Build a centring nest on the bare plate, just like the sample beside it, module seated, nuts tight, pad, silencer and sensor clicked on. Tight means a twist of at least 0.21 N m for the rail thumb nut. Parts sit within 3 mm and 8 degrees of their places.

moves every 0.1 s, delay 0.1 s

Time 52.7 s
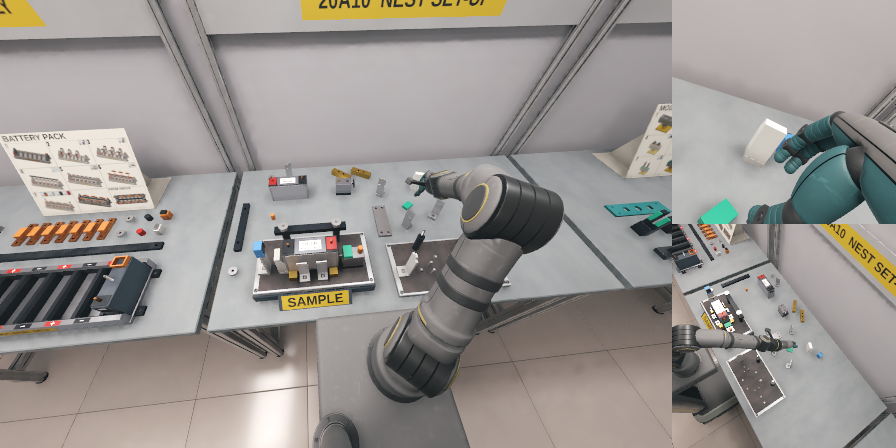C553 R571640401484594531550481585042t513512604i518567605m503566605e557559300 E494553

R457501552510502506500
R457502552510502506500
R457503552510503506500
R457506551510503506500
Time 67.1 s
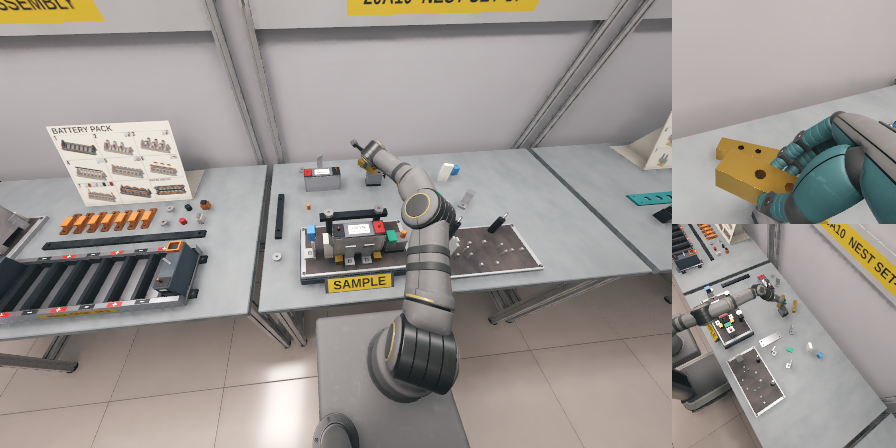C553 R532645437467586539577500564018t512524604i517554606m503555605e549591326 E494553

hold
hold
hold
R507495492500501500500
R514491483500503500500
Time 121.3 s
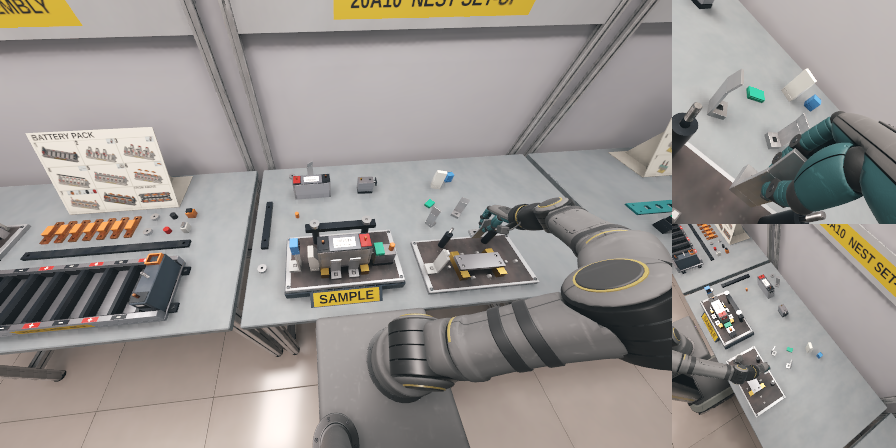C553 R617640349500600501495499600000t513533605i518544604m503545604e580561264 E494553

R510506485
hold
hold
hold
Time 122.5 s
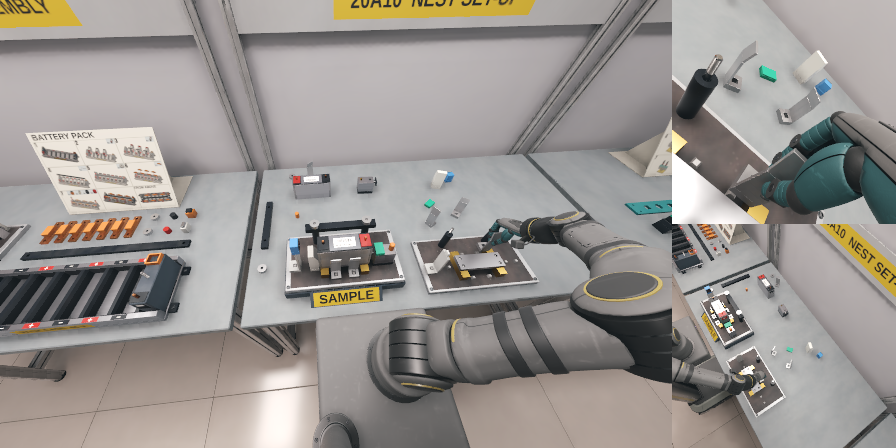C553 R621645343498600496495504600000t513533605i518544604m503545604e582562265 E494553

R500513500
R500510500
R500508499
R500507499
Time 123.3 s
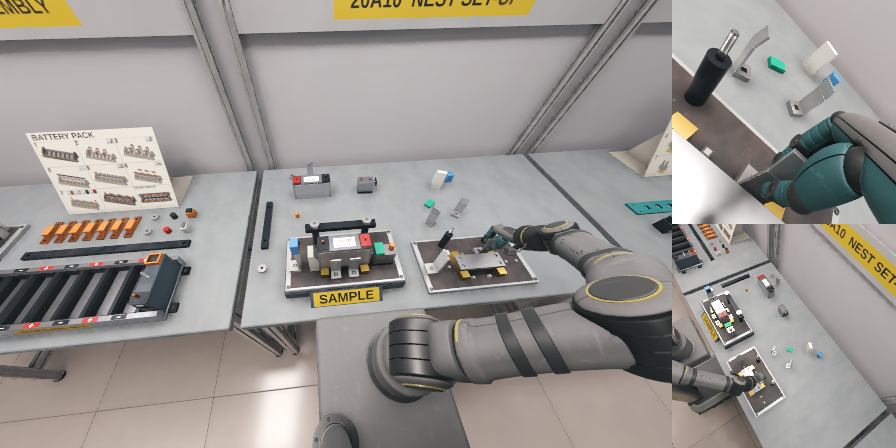C553 R621652343498600496495504600000t513533605i518544604m503545604e584565265 E494553

R499507501
R500506500
hold
hold
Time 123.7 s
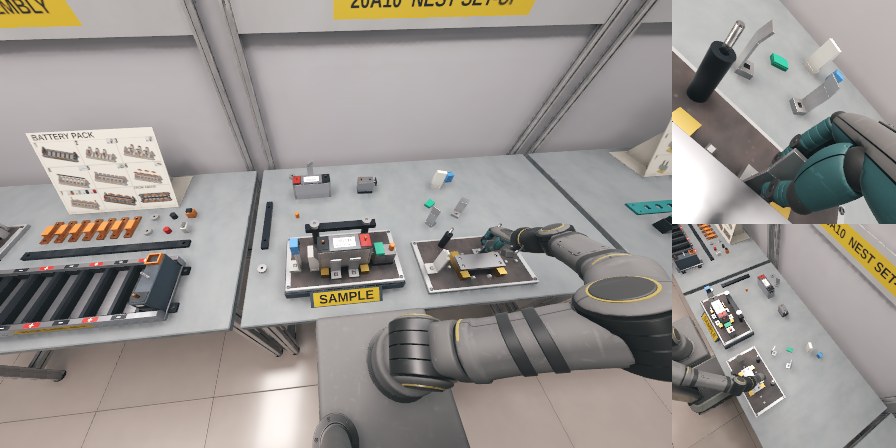C553 R621654343499600496495504600000t513533605i518544604m503545604e585566265 E494553

hold
Rt499503499i499498499m500500501
Rt500501500i500499500
Rt500499500i500501500m500501500
Rt500499500
Rt500499500i500502500m500502499
Rt500498500i500502500m500503500
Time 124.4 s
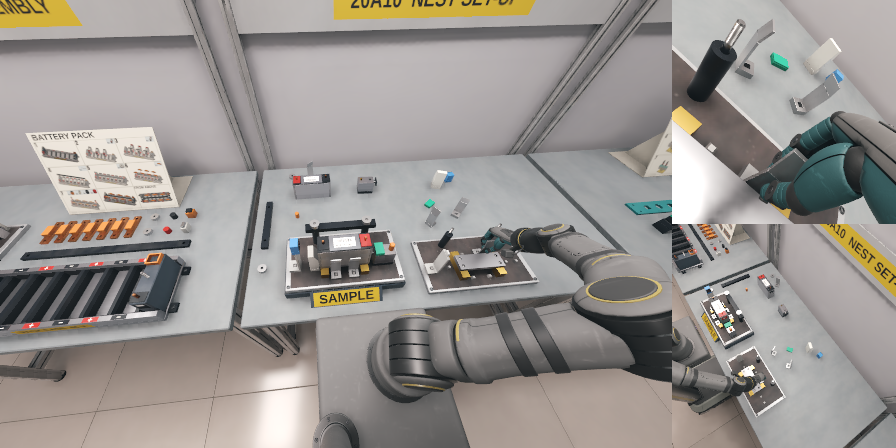C553 R621654343499600496495504600003t513531605i518546604m503547605e585566265 E494553

Rt500494499i500506500m500506500
Rt500489500i500512501m500511501
R499500501t500488500i500513501m500511501
hold
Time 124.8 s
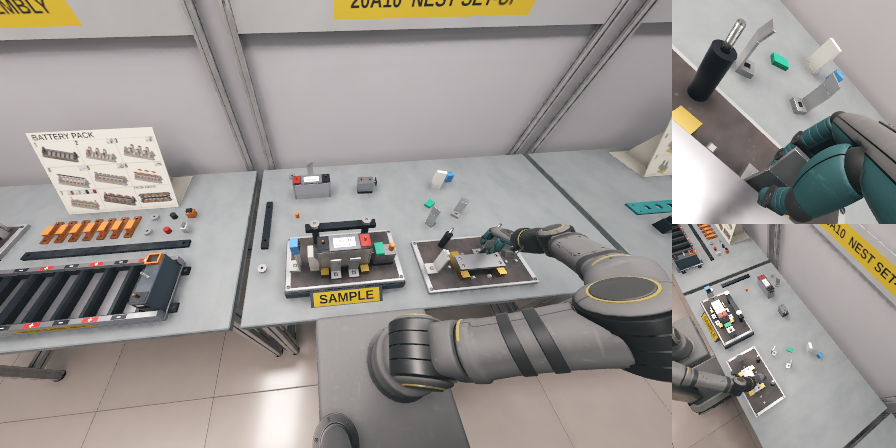C553 R621654343498600496495504600018t512524605i518554605m503555605e585566265 E494553

Rt500496500
Ri499502500
Rm501501500
hold
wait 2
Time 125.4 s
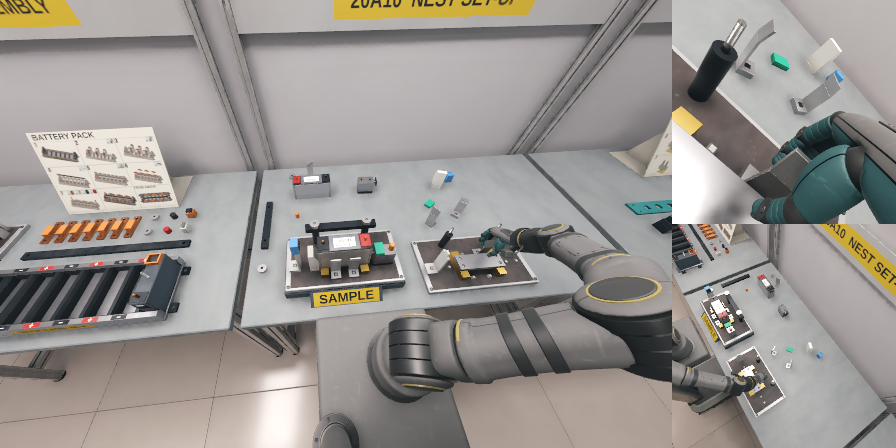C553 R621654343499600496495504600031t512518605i517561605m504561606e585566265 E494553

R500490501i500499500
R500478501
R500462500
R499452501500501500500
R494451507500505500500
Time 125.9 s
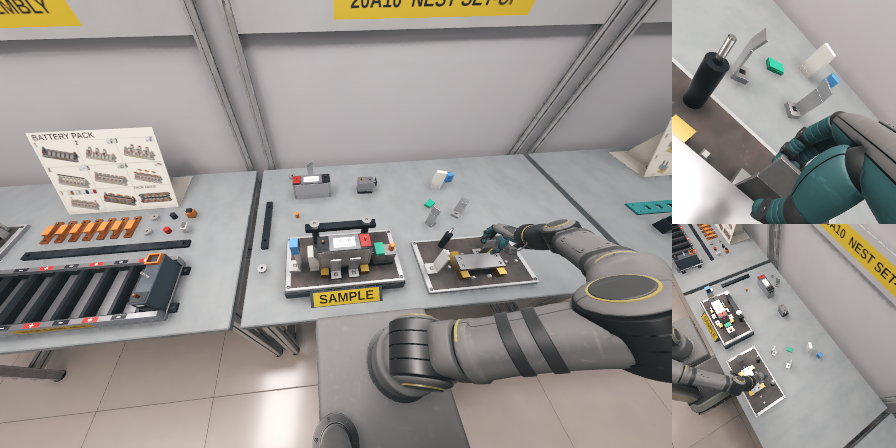C553 R621646343499600496495504600030t512518605i517560605m504561606e581562265 E494553

R488457515500511500500
R480474523501517500500
R476491528501521499500
R473504531501523499500
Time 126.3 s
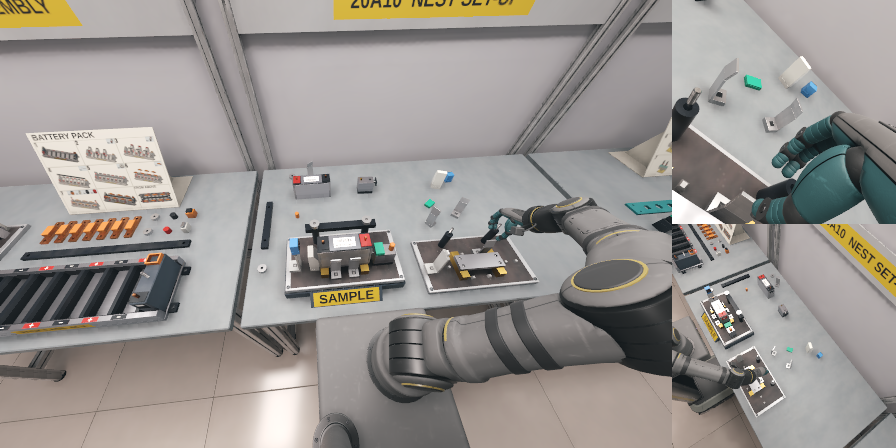C553 R617634347498600496508504600030t512518605i517560605m504561606e572555268 E494553

R472509532501524499500
R472510532501524499500
R472509532501524499500
R472509533501524499500
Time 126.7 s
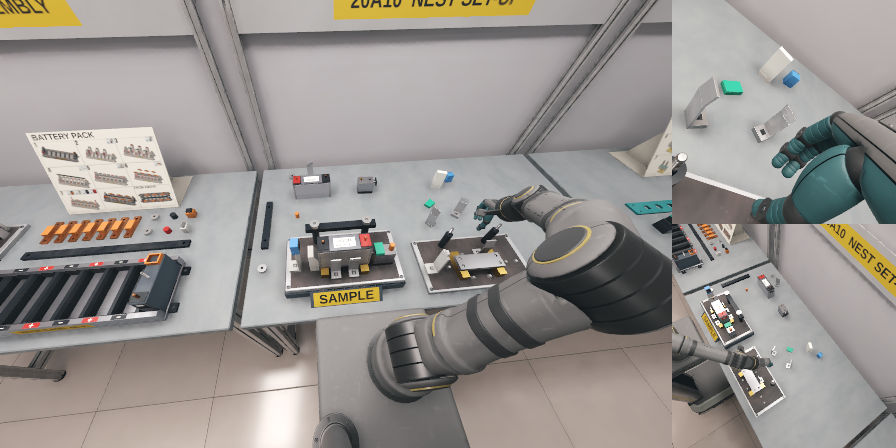C553 R608637357498600497535503594030t512518605i517560605m504561606e563551277 E494553

R472509533501524499500
R471509533501525499500
R471508533501525499500
R473508532501524498500
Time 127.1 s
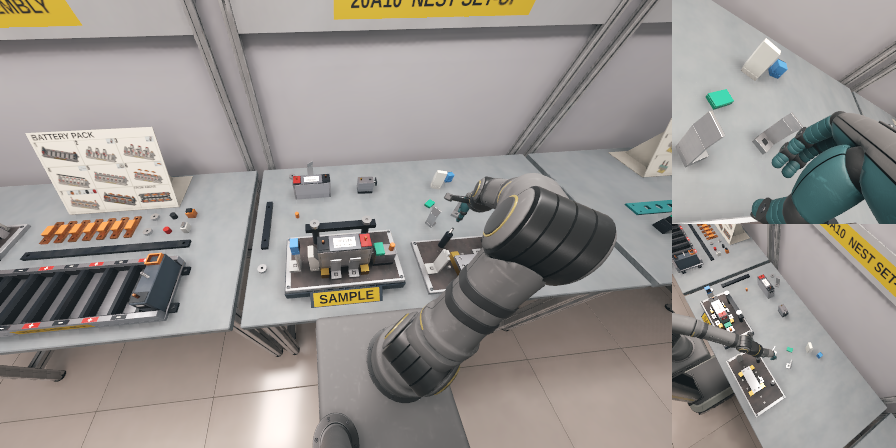C553 R599640368498600498559503581030t512518605i517560605m504561606e553552289 E494553

R475507530501522498500
R479507525501518498500
R484506519501514498500
R490505512501509498500
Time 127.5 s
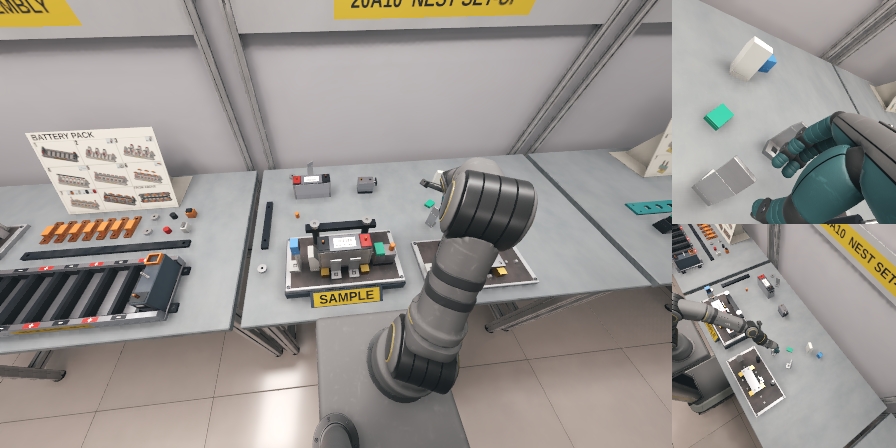C553 R591643377499600499576501564030t512518605i517560605m504561606e545555298 E494553

hold
hold
hold
hold
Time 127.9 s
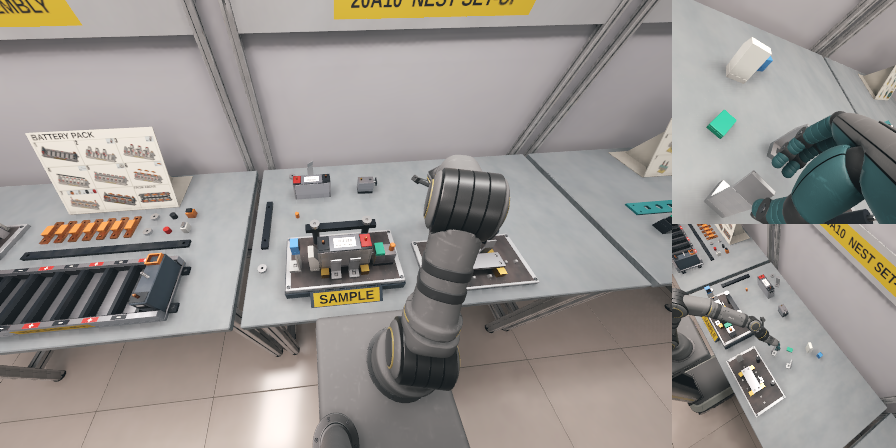C553 R589644379501600500580499560030t512518605i517560605m504561606e543555300 E494553

R500505500500500501500
R500510500
R500517500
R500522500500500501500
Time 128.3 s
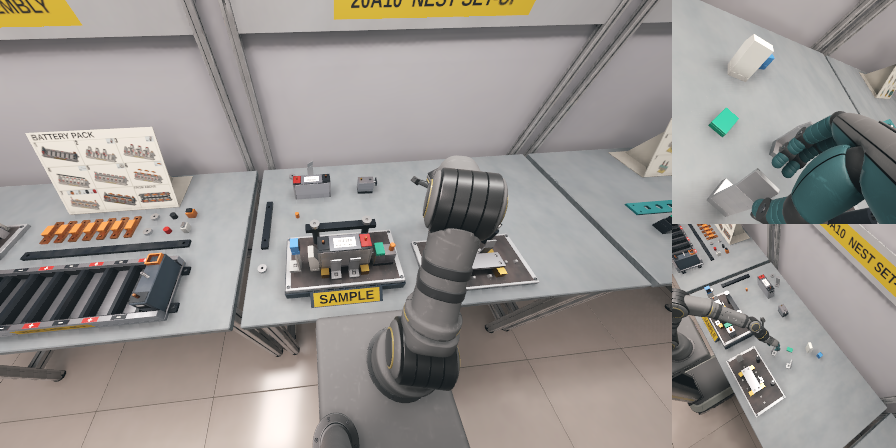C553 R589646379500600500580500560030t512518605i517560605m504561606e543556301 E494553

R500526500e502509512
R500527500
R500524500
R500518500
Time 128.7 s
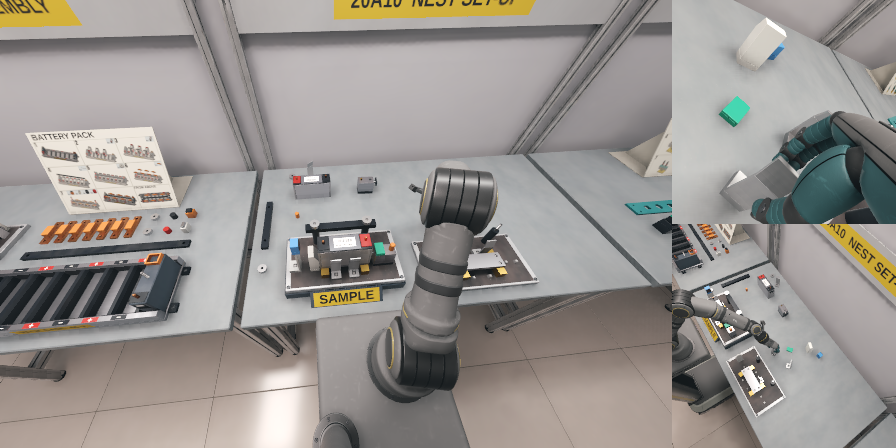C553 R589655379499600500580501560030t512518605i517560605m504561606e543560306 E494553

R500511500
hold
hold
hold
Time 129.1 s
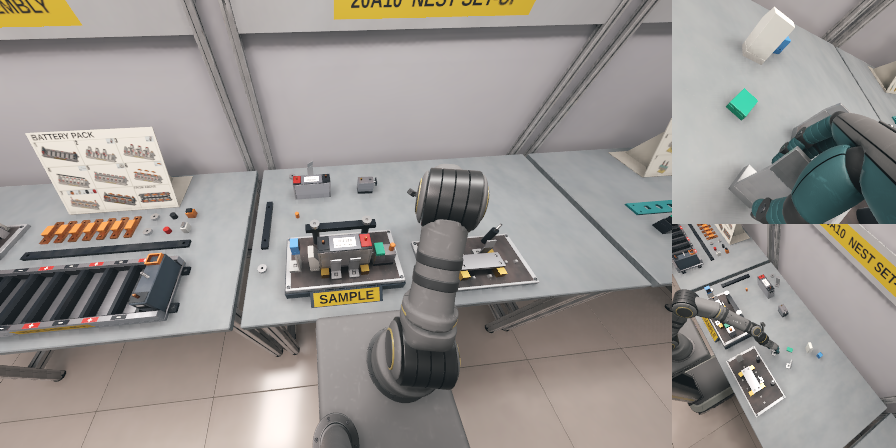C553 R589658379499600500580501560030t512518605i517560605m504561606e543561307 E494553

hold
Rt501510500i501495500m499494501
Rt501511500i501495501m499495501
Rt501511500i501495501m499495501
Rt501512499i500494500m500494500
Ri500492499m500493500
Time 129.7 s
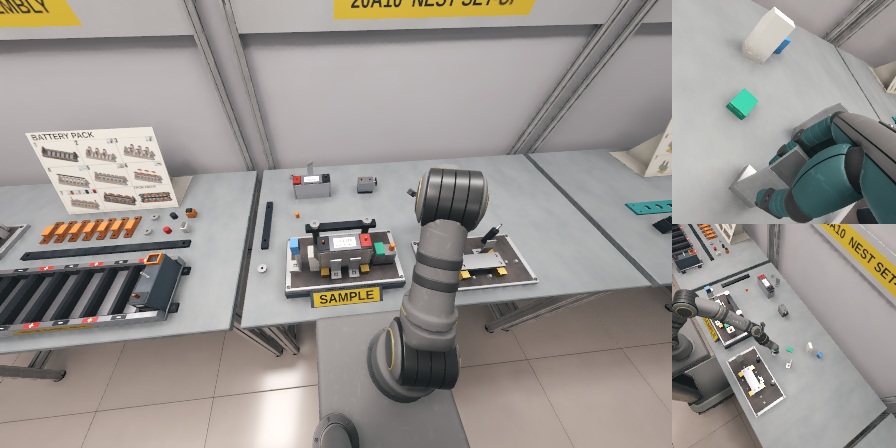C553 R589658379499600500580501560015t514528605i519555606m503556607e543561307 E494553

Ri499491498m501493499
Rt501505499i499491498m501493499
Rt500505498i499491497
Ri499490496m500496499
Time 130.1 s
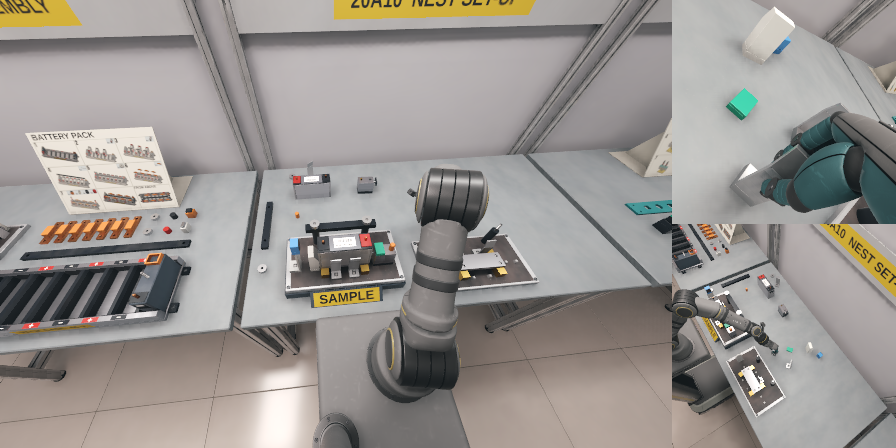C553 R589658379499600500580501560001t514534605i518547605m504548606e543561307 E494553

Rt499504498i499489496m500495498
Rt499506497i499490495m500494496
Rt499509496i500490495m500494496
Rt500513495i500490495
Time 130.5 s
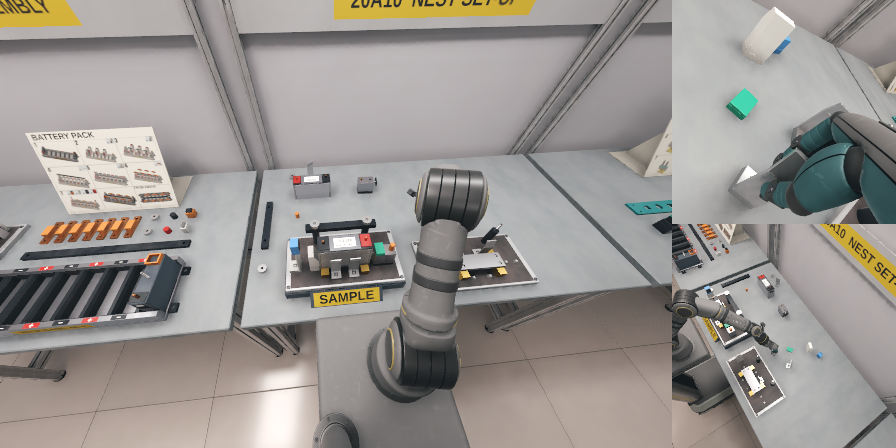C553 R589658379499600500580501560000t513531604i517543604m504545605e543561307 E494553

Rt501517494
R501494499500499500500
R502486496500497500500
R505477490500493500500
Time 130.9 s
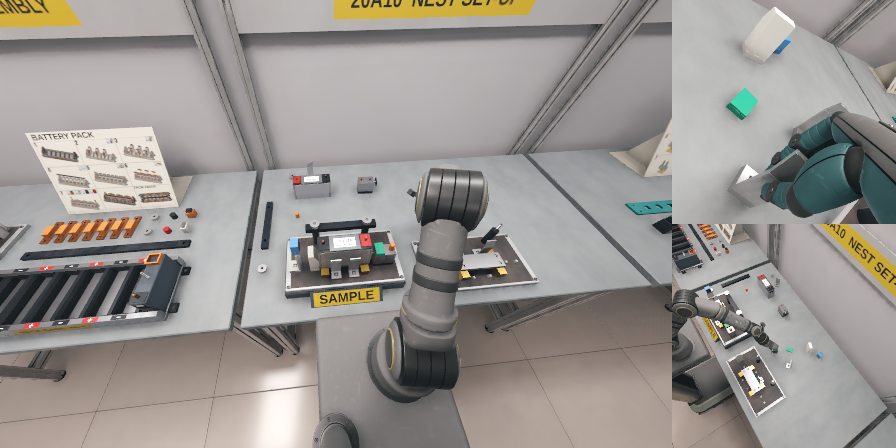C553 R589657379499600500580501560000t513532604i519543604m503545605e543560306 E494553

R508472483500487500500t500507498i498497499m500501501
R512469477500482500500t500511497i498496499m501501502
R514467473500479500500t501514496i498494498
R515466470500477500500t502516494i498490495m501498500
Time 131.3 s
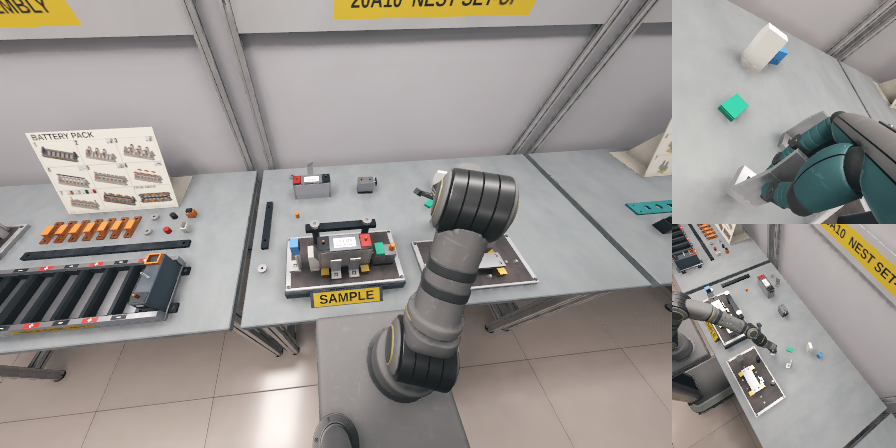C553 R592648373499600500570501571001t512533604i518545605m504548607e549553295 E494553

R515465470500476500500t503517493i499490495m500495498
R515467470500476500500t503517492m500493497
R515469470500476500500
R515476471500475500500t501502499
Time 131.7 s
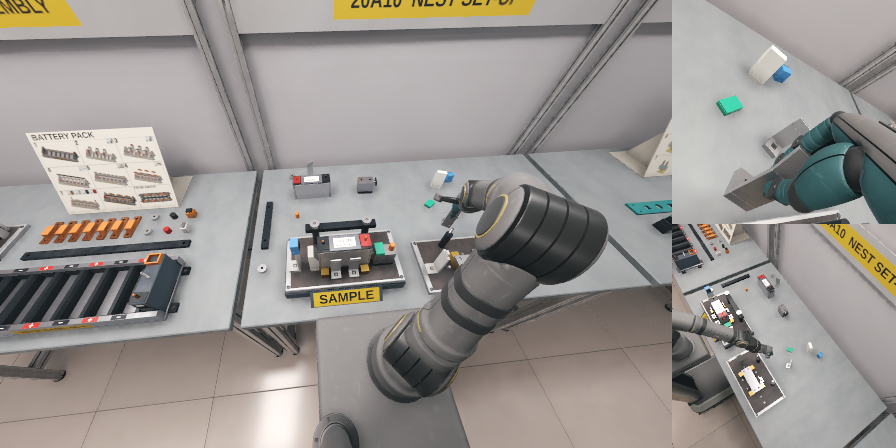C553 R596638363499600499549501587000t512535604i517546605m504548607e556549279 E494553

R515485471500475500500t501503498
R515496471500475500500t502505498i500491496
R515505471501475500500t502510496i500494497
R515512471501476501500t503515495
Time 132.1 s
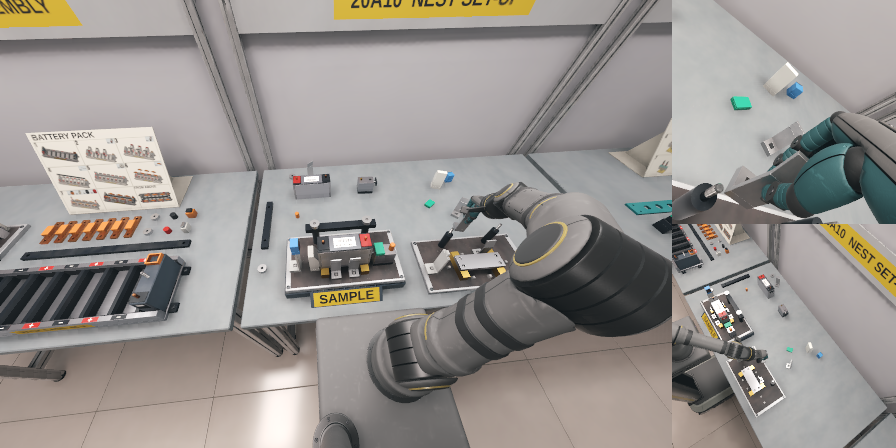C553 R601634353500600499523501597000t512531604i518543603m504545606e562550269 E494553

R514516473501477501500t503516494i500495498
R512518476500480500500
R510517480500484500500
R507513486500489500500
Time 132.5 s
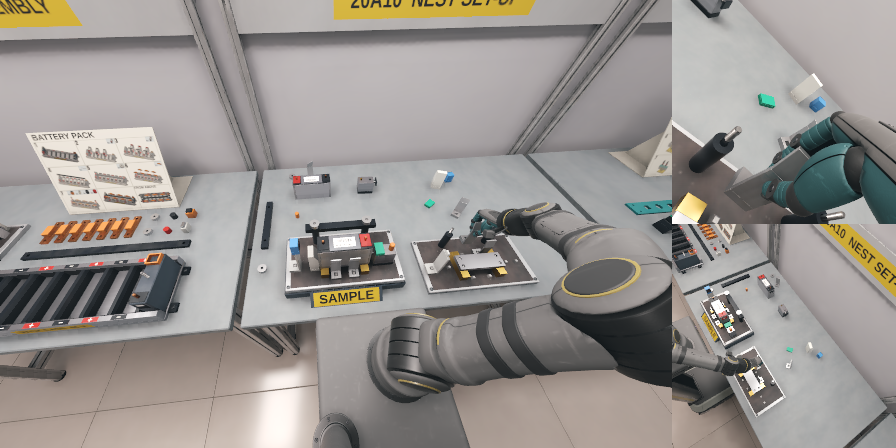C553 R606639345500600500498500600000t513534604i519545604m504546606e571555262 E494553

R504508492
hold
hold
hold
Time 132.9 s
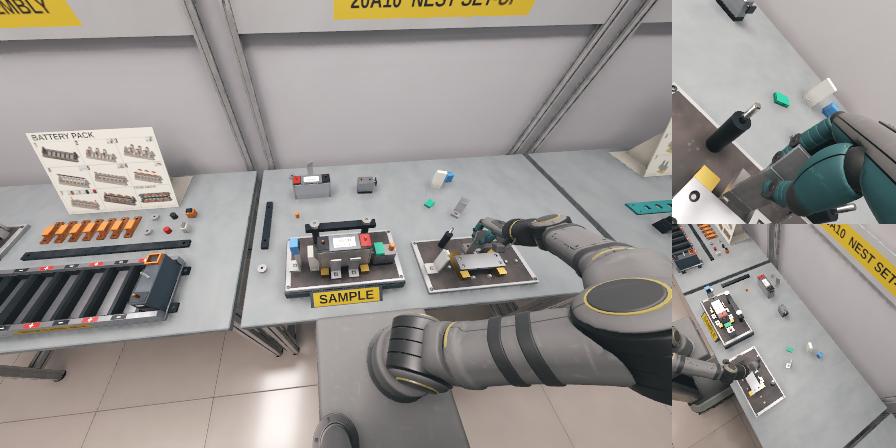C553 R607642342500600500491500600000t513534604i519545604m504546606e574556260 E494553

hold
R499502499507501499500
R499505498513502497500
R499507497512503497500
R500507498
